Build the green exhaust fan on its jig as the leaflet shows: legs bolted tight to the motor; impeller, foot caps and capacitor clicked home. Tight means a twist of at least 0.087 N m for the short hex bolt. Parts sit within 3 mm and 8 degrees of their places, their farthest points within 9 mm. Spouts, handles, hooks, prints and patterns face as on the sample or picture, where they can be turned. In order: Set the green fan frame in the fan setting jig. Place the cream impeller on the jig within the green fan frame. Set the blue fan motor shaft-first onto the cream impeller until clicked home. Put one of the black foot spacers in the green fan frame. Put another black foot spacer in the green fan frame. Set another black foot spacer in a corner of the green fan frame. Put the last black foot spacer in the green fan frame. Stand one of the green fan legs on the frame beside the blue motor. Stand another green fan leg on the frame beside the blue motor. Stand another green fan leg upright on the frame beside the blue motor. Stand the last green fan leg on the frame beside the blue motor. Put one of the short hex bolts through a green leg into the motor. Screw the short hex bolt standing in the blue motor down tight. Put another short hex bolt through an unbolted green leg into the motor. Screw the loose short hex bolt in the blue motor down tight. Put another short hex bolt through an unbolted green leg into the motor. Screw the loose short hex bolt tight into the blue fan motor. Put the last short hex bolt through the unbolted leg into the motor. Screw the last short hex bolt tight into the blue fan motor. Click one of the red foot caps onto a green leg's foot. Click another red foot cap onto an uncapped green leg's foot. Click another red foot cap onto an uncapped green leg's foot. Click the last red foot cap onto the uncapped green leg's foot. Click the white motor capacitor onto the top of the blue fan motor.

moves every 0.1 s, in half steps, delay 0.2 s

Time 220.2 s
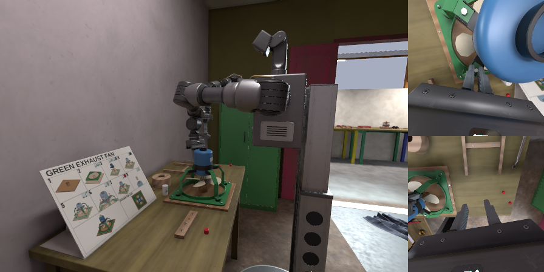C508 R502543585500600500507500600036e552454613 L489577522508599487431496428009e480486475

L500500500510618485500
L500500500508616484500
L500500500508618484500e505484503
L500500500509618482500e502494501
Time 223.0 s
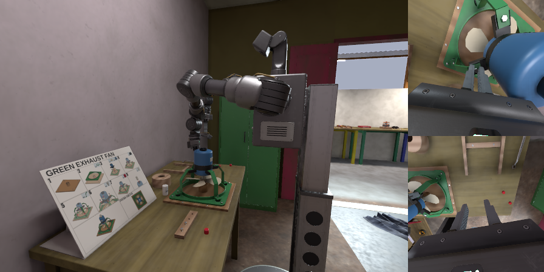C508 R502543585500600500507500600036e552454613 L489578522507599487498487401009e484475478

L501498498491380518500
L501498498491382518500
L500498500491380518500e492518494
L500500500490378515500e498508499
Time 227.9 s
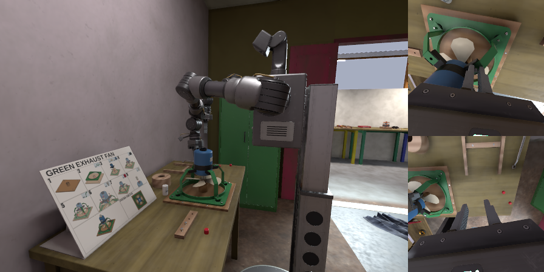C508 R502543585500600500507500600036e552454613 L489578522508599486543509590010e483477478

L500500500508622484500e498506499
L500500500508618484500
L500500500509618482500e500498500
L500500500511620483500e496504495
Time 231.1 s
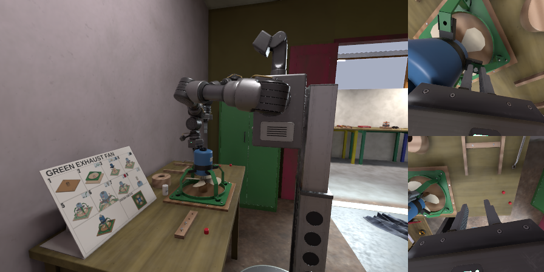C508 R502543585500600500507500600036e553454613 L489577522508599487445516582015e481483476

L500500500489380517500e498502499
L500500500491380518500e500500500
L500502500492378516500e496508495
L501504498492380516500e500506500
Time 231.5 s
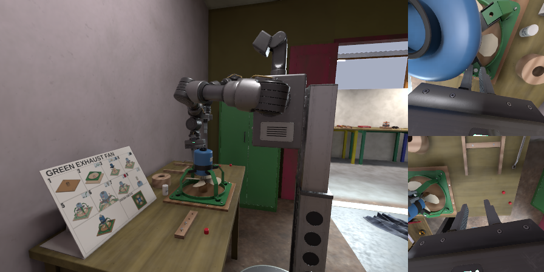C508 R502543585500600500507500600036e553454613 L489577522508599486402510515015e481483476

L501502498490380515500
L500500500490388515493
L500500500494428511500
L498500499498472504500
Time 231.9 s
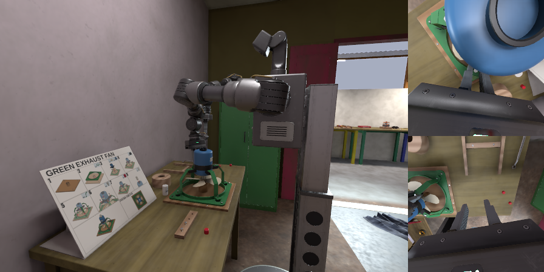C508 R502543585500600500507500600036e552454613 L489578522508599487423497436015e480484475

hold
hold
hold
hold
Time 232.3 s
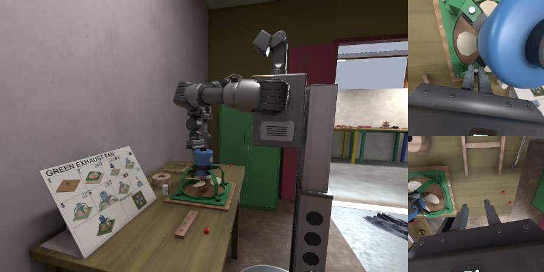C508 R502543585500600500507500600036e552454613 L489578522508599487446493416010e479487475

L500500500503546495500e504480505
L500500500508592488500
L500500500510618485500
L500500500510620485500
L500500500508622484500e514468512
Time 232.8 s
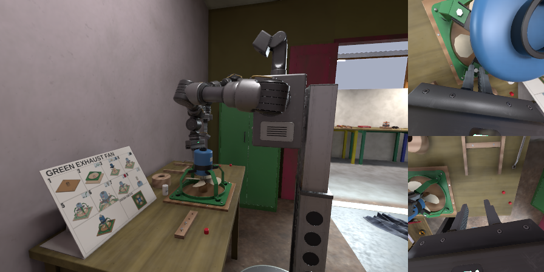C508 R502543585500600500507500600036e553454613 L489578522508599487424497435010e480484475

L500498500508620484500
L501498498509618482500e505482503
L500500500511620483500e497498496
L500500500511620483500e500500500
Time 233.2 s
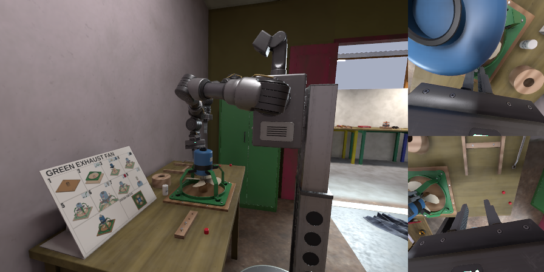C508 R502543585500600500507500600036e552454613 L489578522508599486400508502010e482479477

L500500500510620485500e500500500
L500500500508618484500e500500500
L500500500508618484500e500500500
L500500500509620482500e500500500
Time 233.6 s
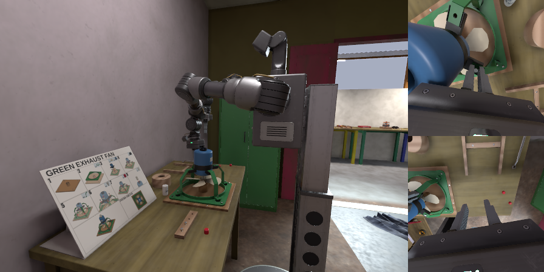C508 R502543585500600500507500600036e552454613 L489578522508599487444515581009e482478477

L501500498511620483500e500500500
L500500500511620483500e502494501
L500500500510618485500e500500500
L500500500508618484500e498504499
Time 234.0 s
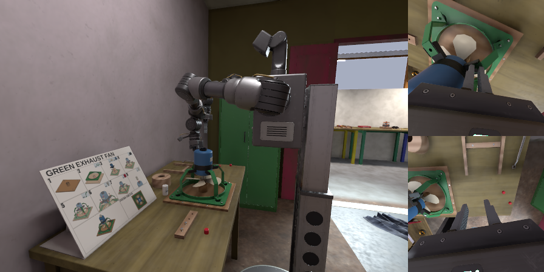C508 R502543585500600500507500600036e552454613 L489578522508599487523511597009e482478477

L500500500508620484500e500500500
L500500500510620485500e500498500
L500500500511620483500e496504495
L500498500509620482500
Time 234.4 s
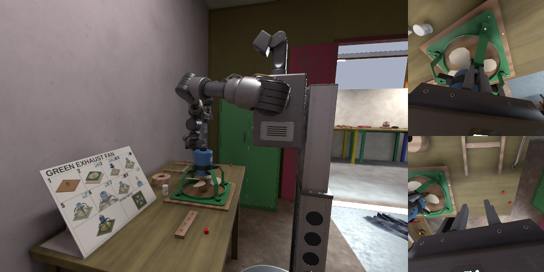C508 R502543585500600500507500600036e552454613 L489578522508599486587500549009e483478477

L500500500509618482500e502496501
L500500500510620485500e498504499
L501500498511618483500e498504499
L501500498509620482500e500500500
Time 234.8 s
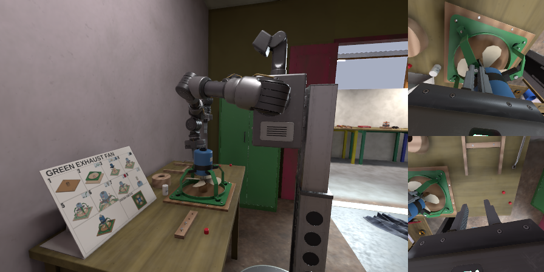C508 R502543585500600500507500600036e552454613 L489578522508599486594488468009e483477478

L500500500509620482500
L500500500508620484500
L500498500507606486506
L500498500502528496500
